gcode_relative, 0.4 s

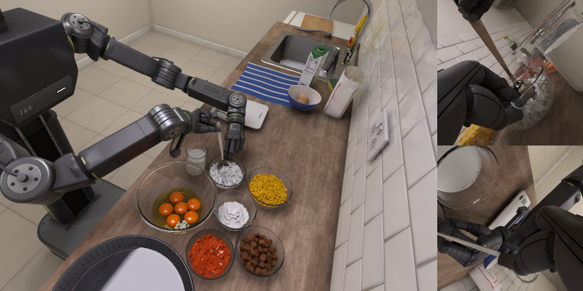R 607 175 155, 78 54 -31, -62 66 -42, 0, tips 12 33 104, 17 42 105, 5 44 105, -9 36 47, -18 35 43. L 657 180 47, 22 -58 -79, -26 74 -61, 0, tips 13 -33 104, 21 -45 106, 5 -46 105, -9 -36 47, -18 -35 43. Camera 798 -341 664, -22 65 -73, 90 42 10

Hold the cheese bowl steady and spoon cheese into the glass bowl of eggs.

T1 G91 G1 X-7.6 Y11.1 Z-20.6 A-11.8 B-8.5 C1.3 S0.0
T2 G91 G1 X0.0 Y0.0 Z0.0 A0.0 B0.0 C0.0 S0.0
